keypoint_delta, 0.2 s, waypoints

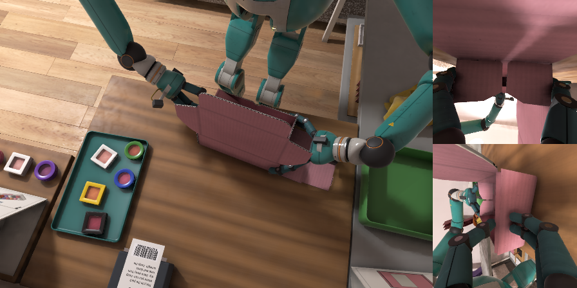R -35 754 425, 79 46 -40, -47 88 7, 22, tips 0 -24 146, 12 16 145, -12 15 145. L 170 784 332, -77 56 32, -39 0 -92, 126, tips 0 81 141, 12 -82 141, -12 -86 138. Base. Camera 817, -1 92 39, 100 1 0

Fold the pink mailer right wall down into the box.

R503492500490519502511480499t500523491i500491497m500491497 L499501501500500498498500499t500483507i500528509m500504502 B500500500
